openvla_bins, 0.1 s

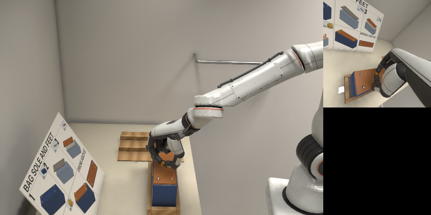R 7 193 1241, -5 89 45, -77 -32 55, 3, tips 24 49 154, 26 82 156, 9 64 89, -14 61 80, -31 60 72. Base. Camera 862, 4 -89 -45

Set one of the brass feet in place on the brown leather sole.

127 131 121 128 128 128 0 128 128 128 128 128 128 128 128 128 128 128 128 128 128 128 128 128 128
